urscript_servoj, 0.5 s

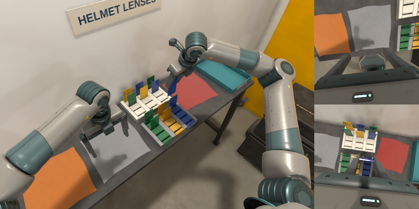R joints 112 54 -87 103 -89 94 -131, 648 -340 226, 36 0 -93, 0 -100 0, 51. L joints 109 20 -87 94 -72 98 -104, 577 41 188, 0 0 -100, 0 -100 0, 128. Torso joints 562. Base. Camera 195 137 829, 50 -42 -76, -64 -77 1
servoj([1.9521, 0.9460, -1.5187, 1.7917, -1.5557, 1.6325, -2.2947]) # right
rq_move(154) # right
servoj([1.9014, 0.3514, -1.5220, 1.6436, -1.2492, 1.7063, -1.8203]) # left
rq_move(0) # left
set_torso([0.562])
set_base([0.000, 0.000, 0.0000])

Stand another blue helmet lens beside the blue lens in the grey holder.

servoj([1.8565, 1.0782, -1.5334, 1.9783, -1.6172, 1.5632, -2.2405]) # right
rq_move(162) # right
servoj([1.9010, 0.3519, -1.5223, 1.6429, -1.2500, 1.7064, -1.8216]) # left
set_base([0.000, 0.000, -0.0004])
